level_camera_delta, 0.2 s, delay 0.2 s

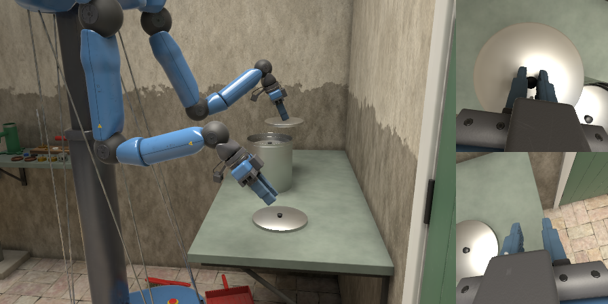R 104 413 983, 65 74 -17, -25 0 -97, 30. L 233 327 1647, 41 91 1, 1 1 -100, 17. Base. Camera 584, -1 28 96, 100 3 0

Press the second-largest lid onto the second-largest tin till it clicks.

R500500500 L460491422500500500483 B500500500
